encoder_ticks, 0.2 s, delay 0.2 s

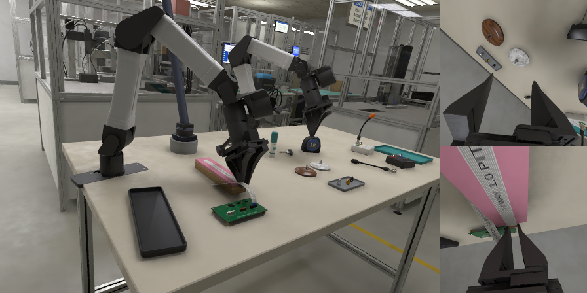R joints 42 9 117 30 117 47, 364 -95 35, 57 -10 -82, 19 98 1, 15. L joints -18 -23 130 41 73 15, 322 322 113, 57 -12 -81, -35 86 -37, 75. Camera 772 -628 330, -65 70 -29, 70 70 10
2522,2153,3383,2386,3380,2585,15,1842,1786,3526,2517,2879,2213,75

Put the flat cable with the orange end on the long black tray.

2525,2133,3354,2446,3380,2589,14,1842,1786,3526,2517,2879,2213,75
